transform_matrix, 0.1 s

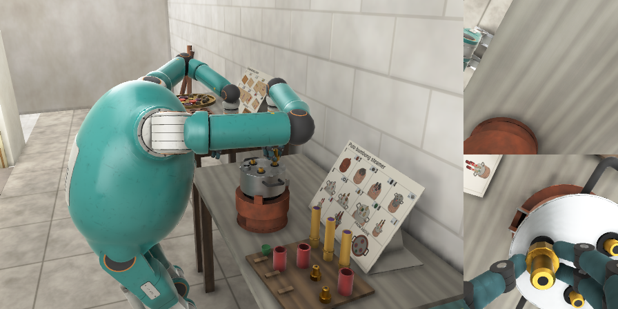R 449 8 249, -1 -1 -100, -87 -50 1, 22, tips 0 -20 145, 12 19 146, -12 19 146. L 363 245 191, 0 2 -100, 87 50 1, 126, tips 0 95 132, 12 -93 134, -12 -93 134. Base. Camera -86 -1190 769, 28 89 -37, 95 -31 -2
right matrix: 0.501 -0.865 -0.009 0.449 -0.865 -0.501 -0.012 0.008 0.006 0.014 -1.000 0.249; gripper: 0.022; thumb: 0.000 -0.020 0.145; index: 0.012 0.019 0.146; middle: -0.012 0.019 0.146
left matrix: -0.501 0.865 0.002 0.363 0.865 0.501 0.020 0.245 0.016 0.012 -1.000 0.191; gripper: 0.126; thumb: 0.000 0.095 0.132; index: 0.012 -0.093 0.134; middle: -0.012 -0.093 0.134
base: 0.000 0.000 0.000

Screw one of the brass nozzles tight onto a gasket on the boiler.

right matrix: 0.501 -0.865 -0.006 0.449 -0.865 -0.501 -0.013 0.007 0.008 0.011 -1.000 0.245; gripper: 0.007; thumb: 0.000 -0.003 0.138; index: 0.012 0.004 0.141; middle: -0.012 0.005 0.141
left matrix: -0.502 0.865 0.003 0.363 0.865 0.501 0.021 0.245 0.017 0.013 -1.000 0.190; thumb: 0.000 0.095 0.131; index: 0.012 -0.094 0.134; middle: -0.012 -0.094 0.134
